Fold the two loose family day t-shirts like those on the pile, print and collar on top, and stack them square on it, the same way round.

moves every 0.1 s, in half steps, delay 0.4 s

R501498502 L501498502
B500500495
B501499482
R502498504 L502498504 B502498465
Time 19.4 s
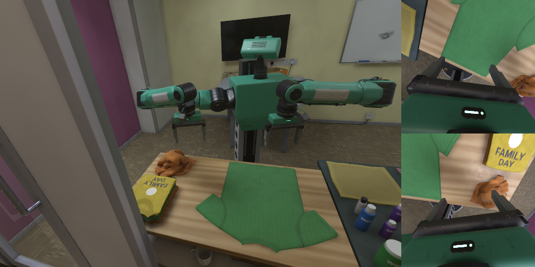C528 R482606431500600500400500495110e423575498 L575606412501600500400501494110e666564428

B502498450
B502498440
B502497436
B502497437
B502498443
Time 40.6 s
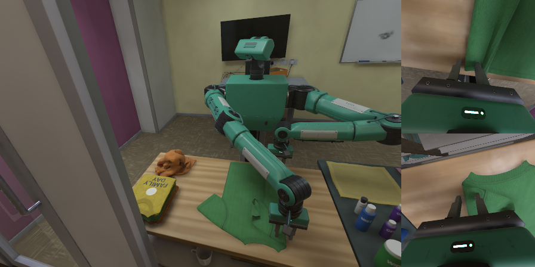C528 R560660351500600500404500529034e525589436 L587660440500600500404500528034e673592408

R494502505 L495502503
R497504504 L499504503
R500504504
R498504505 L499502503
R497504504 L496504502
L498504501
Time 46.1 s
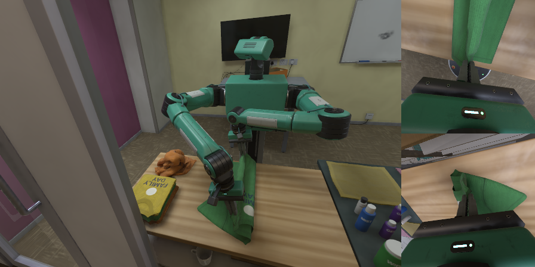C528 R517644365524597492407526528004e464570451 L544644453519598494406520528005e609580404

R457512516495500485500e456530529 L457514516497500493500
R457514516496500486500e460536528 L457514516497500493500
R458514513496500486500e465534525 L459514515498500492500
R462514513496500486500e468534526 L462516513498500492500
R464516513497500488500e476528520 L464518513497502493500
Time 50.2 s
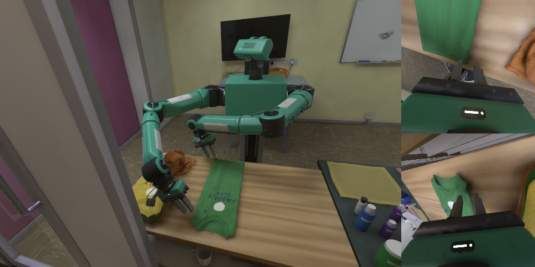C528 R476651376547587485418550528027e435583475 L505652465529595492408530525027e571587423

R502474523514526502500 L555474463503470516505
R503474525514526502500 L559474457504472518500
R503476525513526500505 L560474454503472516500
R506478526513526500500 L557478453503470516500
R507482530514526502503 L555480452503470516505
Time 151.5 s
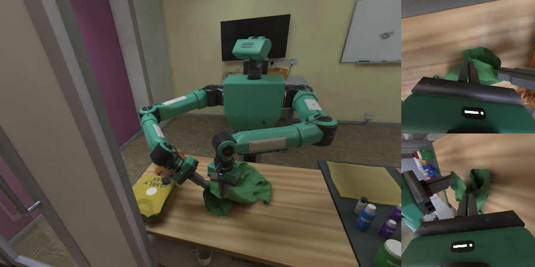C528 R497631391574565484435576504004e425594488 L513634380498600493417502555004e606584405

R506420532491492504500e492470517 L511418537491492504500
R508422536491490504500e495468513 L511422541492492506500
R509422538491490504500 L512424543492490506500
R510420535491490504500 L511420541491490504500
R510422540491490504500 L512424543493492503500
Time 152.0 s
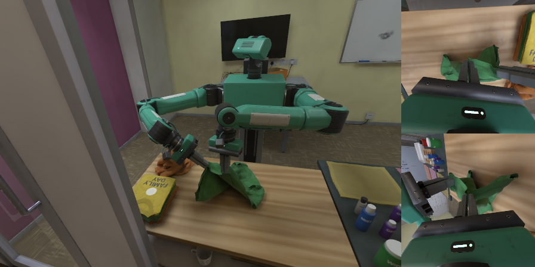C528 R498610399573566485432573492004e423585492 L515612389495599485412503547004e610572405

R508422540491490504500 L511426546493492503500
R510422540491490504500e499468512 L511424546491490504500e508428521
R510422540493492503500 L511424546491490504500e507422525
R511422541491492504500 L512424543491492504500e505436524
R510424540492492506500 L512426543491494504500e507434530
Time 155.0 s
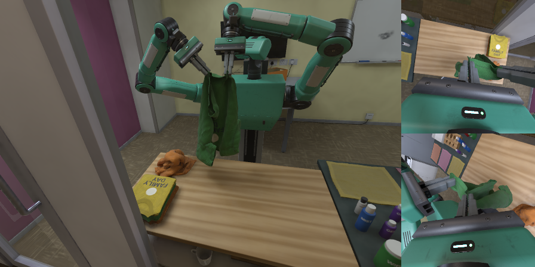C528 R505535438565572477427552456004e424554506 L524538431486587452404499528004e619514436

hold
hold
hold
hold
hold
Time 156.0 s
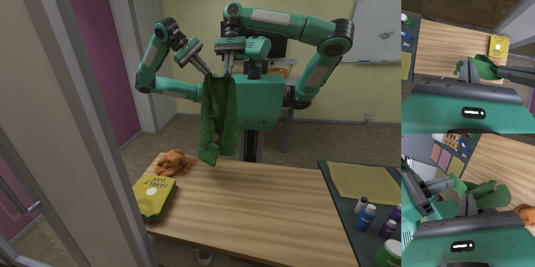C528 R505535438565572477427552456004e424554506 L524538431486587452404499528004e619514436

hold
hold
hold
hold
hold
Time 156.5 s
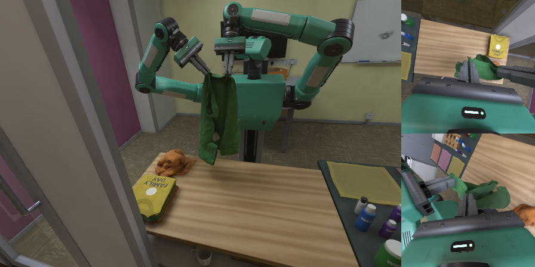C528 R505535438565572477427552456004e424554506 L524538431486587452404499528004e619514436

hold
hold
hold
hold
hold
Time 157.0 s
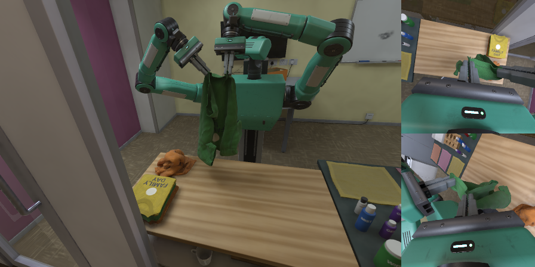C528 R505535438565572477427552456004e424554506 L524538431486587452404499528004e619514436

hold
hold
hold
hold
hold
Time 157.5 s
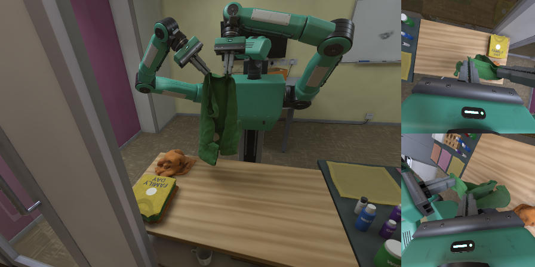C528 R505535438565572477427552456004e424554506 L524538431486587452404499528004e619514436

hold
hold
hold
hold
R504498503500500500511
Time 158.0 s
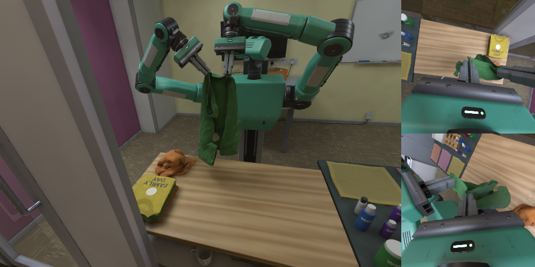C528 R505535438565572477427552456004e424554506 L524538431486587452404499528004e619514436

hold
R503496501
hold
R504498503500500500515
R502496504
R495488504500500500507
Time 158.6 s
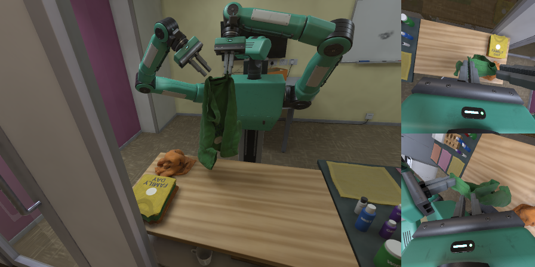C528 R505535438565572477427552456015e424554506 L524538431486587452404499528004e619514436

R486476507
R476466511500500500508
R471464514
R471472514504504498500
R475486512514512491500
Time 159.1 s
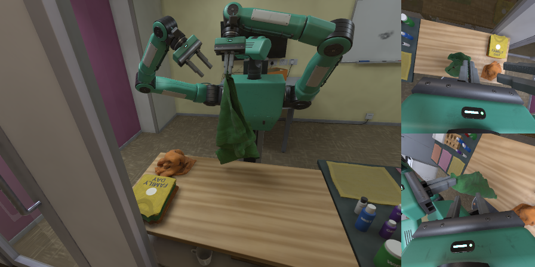C528 R503533439566572477427553456037e424553506 L524538431486587452404499528004e619514436

R479500508520520486503
R478508504524522484500
R478512504524522484500
R479514503523522483500e487518528
R481518502523522483503
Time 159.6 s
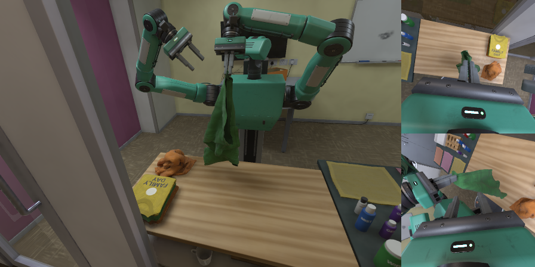C528 R495528441568570478427561467048e423554510 L524538431486587452404499528004e619514436

R478520501522522485500
R480524500524520484500
R479526499524520484500
R480528496524522484503
R481528498522522485500
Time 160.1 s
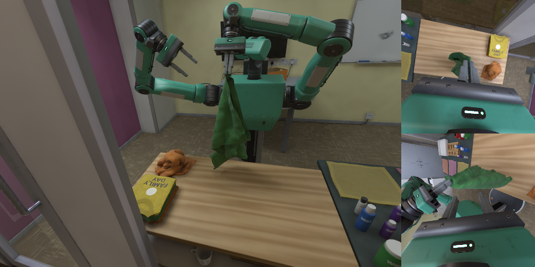C528 R488532442574563478435576497051e419559517 L524538431486587452404499528004e619514436

R484530499521522483500
R484532499523522483500
R485534496524520484503
R487534495522520485500e494516525
R488534494522522485500e494516529
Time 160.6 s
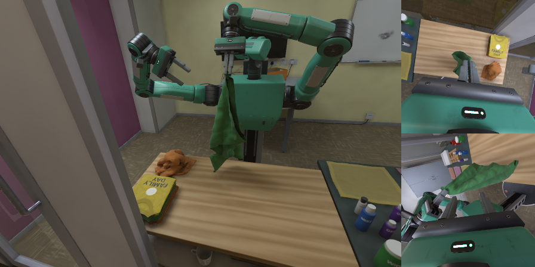C528 R482541441579556475450582527054e416566524 L524538431486587452404499528004e619514436

R489532496523522483500e495518527
R489534496523522483503
R492534497524522484500
R494534496524518484500
R496534495526514485500
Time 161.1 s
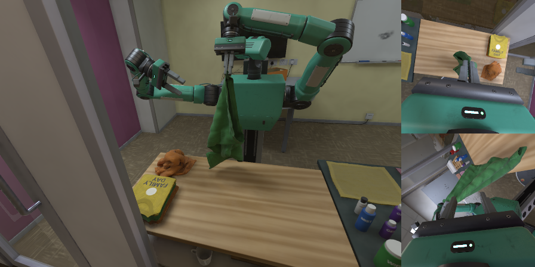C528 R478550439582549470471580553057e414571532 L524538431486587452404499528004e619514436

R496536495530512484500
R496536497530512484500
R496538497528512485500
R496540497530510484500
R498542496530510484500
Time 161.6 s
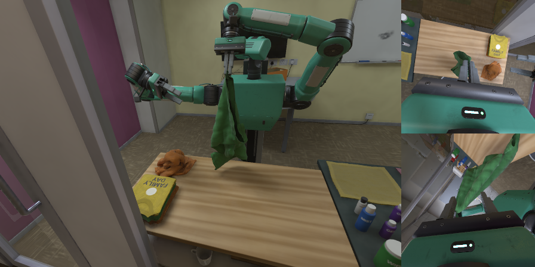C528 R475561437584544469493566575060e413576537 L524538431486587452404499528004e619514436

R497544495530510484500
R498546496530510484500
R496548497530512484500
R498548496529512486500e500506509
R498550496529510486500
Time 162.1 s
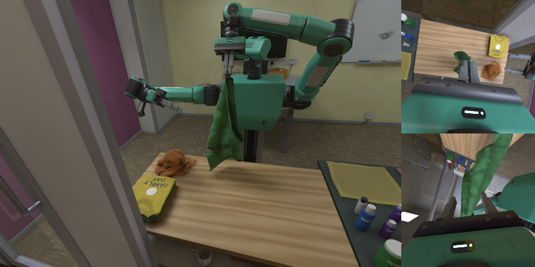C528 R474573436588539472510542590060e413580539 L524538431486587452404499528004e619514436

R500550496530510484500
R500552496530512484500
R501542497524510486500
R503520501
hold
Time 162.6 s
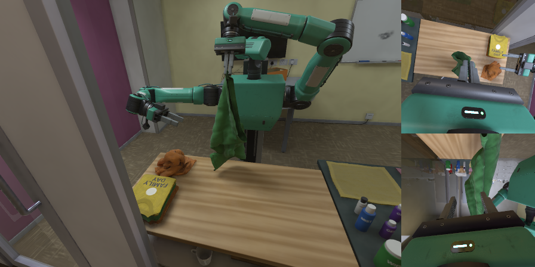C528 R472588434591533473526509596060e413583540 L524538431486587452404499528004e619514436

hold
R503498501
hold
hold
R502498499
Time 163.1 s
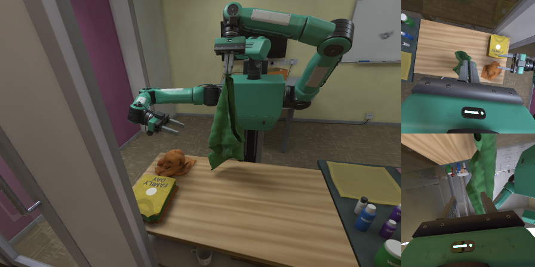C528 R472593434591531472529500596060e413584541 L524538431486587452404499528004e619514436

R501500497
hold
hold
hold
hold
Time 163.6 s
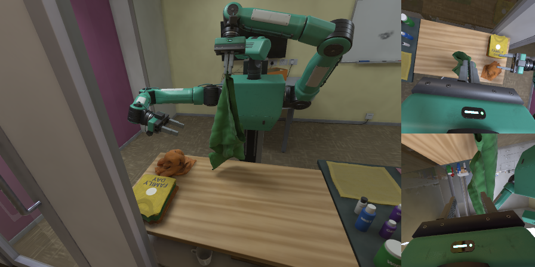C528 R472593433591531472529501596060e413584541 L524538431486587452404499528004e619514436

hold
hold
hold
hold
hold
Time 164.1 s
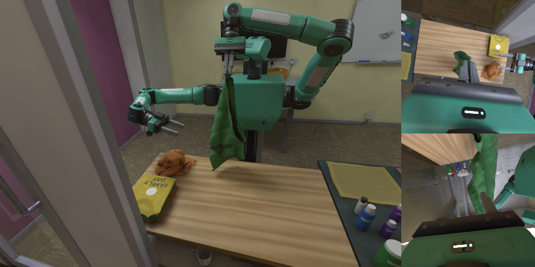C528 R472593433591531472529501596060e413584541 L524538431486587452404499528004e619514436

hold
hold
hold
hold
hold
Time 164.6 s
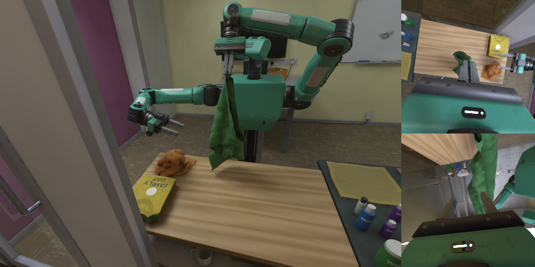C528 R472593433591531472529501596060e413584541 L524538431486587452404499528004e619514436

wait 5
L503498501504486505500
L504498498511474510500
L504498498514470511500
L505498497514470511500
L506498499514470511500
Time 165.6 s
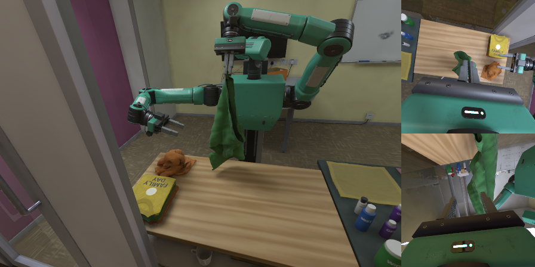C528 R472593433591531472529501596060e413584541 L524538431487587453402497521004e619514436

L504498498513470514500
L504498498512470512500
L505498497514470511500
L505498497514470511500
L505498497514470511500
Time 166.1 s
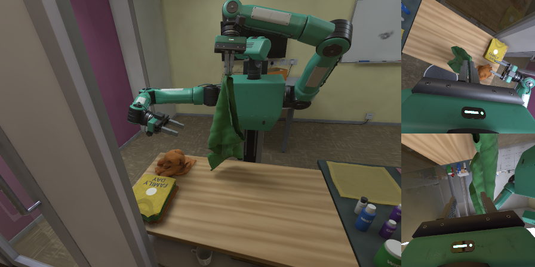C528 R472593433591531472529501596060e413584541 L524538430489591461401486494004e618514436

L504498498514470511500
L503498496512470512500e504500498
L505498496512470512500
L505496497515470513500
L504498498515472513500
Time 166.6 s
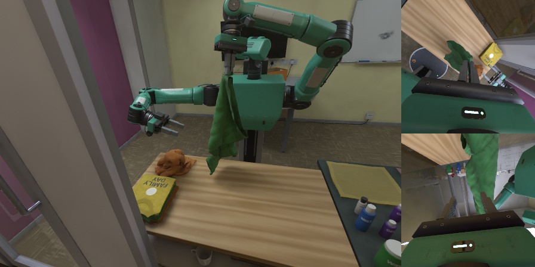C528 R472593433591531472529501596060e413584541 L524538429489595470409478464004e618515435

L503498496514472511500
L504498498514470511500
L505498497512470512500
L505498497512470512500
L505498496514470511500
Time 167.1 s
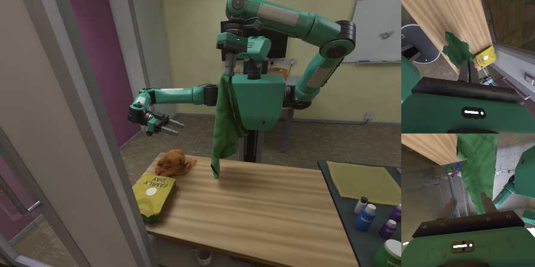C528 R472593433591531472529501596060e413584541 L524538428486597479425476438004e621515434

L505498496514470511500e510500498
L503498496514470511500
L504496498512468507500
L505498496511466504500
L505498496510464502500
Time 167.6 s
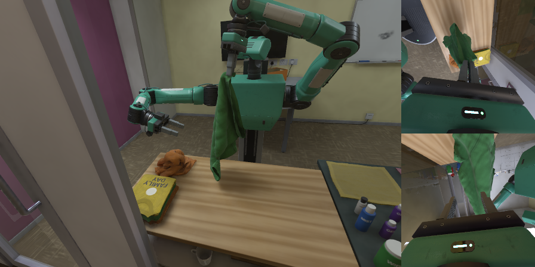C528 R472593433591531472529501596060e413584541 L525538426480597487449478417004e624516433

L503498496511464499500
L503498496511464499500
L503498496512464501500
L505498496510464502500
L505498496509464500500e492494511
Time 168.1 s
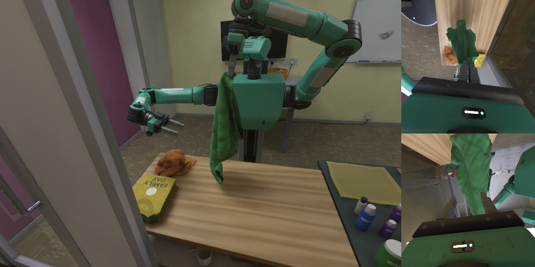C528 R472593433591531472529501596060e413584541 L525538425481598491480487403004e624515434

L505498496511464499500
L504498494512464501500
L504498494512466501500
L504498494511466499500
L504498494509464500500
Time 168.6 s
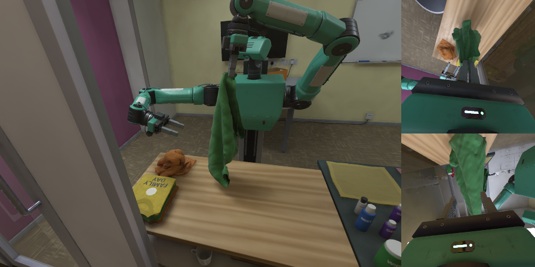C528 R472593433591531472529501596060e413584541 L525538423484598494514497401004e623513436

L504498494509464500500
L505496496512464501500e494494507
L504498494512464501500
L504498494512464501500
L502500495511464499500
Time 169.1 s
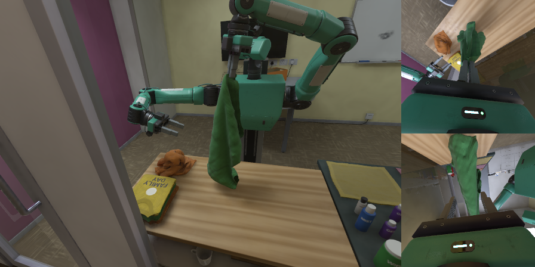C528 R472593433591531472529501596060e413584541 L525538421485599499546506412004e622512437

L502498495509464500500
L504498494509468500500
L505498496507480501500
hold
hold
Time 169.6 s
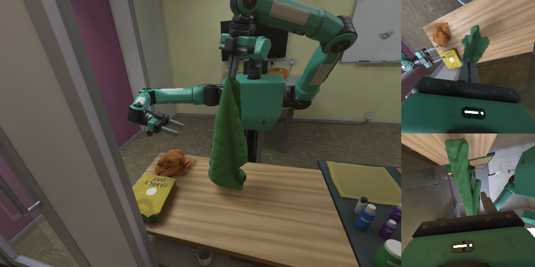C528 R472593433591531472529501596060e413584541 L525538419484599503573514434004e621511438

hold
hold
hold
L503498501
hold
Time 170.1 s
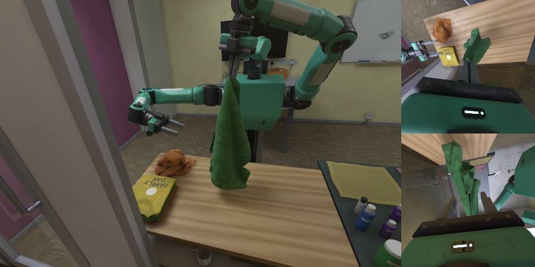C528 R472593433591531472529501596060e413584541 L525538418483598505579516441004e621511438

hold
L503498501
hold
hold
hold
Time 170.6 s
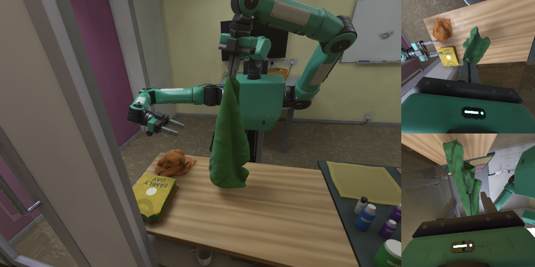C528 R472593433591531472529501596060e413584541 L525538418483598505579516441004e621511438

hold
hold
hold
hold
hold
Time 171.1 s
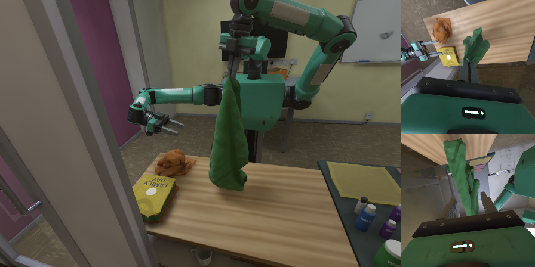C528 R472593433591531472529501596060e413584541 L525538418483598505579516441004e621511438

hold
hold
hold
hold
hold
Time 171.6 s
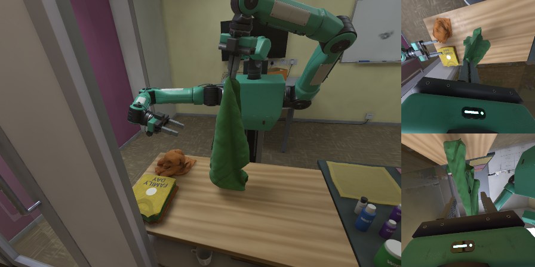C528 R472593433591531472529501596060e413584541 L525538418483598505579516441004e621511438

hold
hold
hold
hold
hold
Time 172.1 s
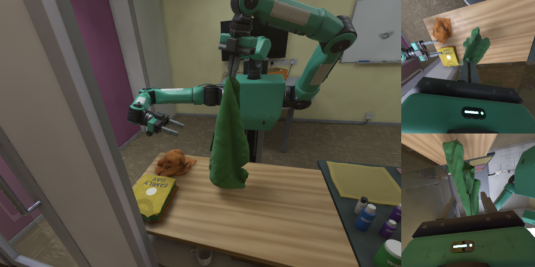C528 R472593433591531472529501596060e413584541 L525538418483598505579516441004e621511438

hold
hold
hold
hold
hold
hold
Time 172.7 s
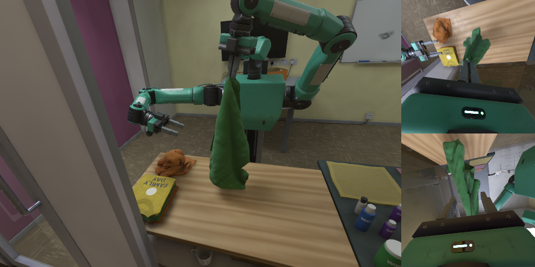C528 R472593433591531472529501596060e413584541 L525538418483598505579516441004e621511438

L505498502502484499500
L507498501504468498500
L508498503506464499500
L506498504506464499500
L507498501506464499500e495490513
L505500502505466497500
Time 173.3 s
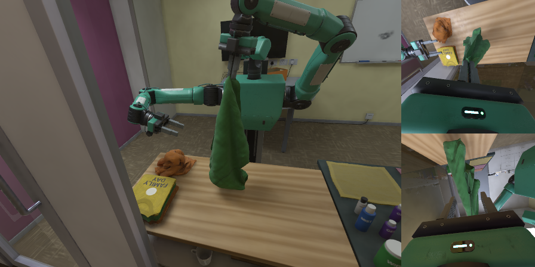C528 R472593433591531472529501596060e413584541 L525538418483599505583516447004e621510439

L505498502505466497500
L505498502506464499500
L509498500506464499500
L509498500506466499500
L507498501506466499500
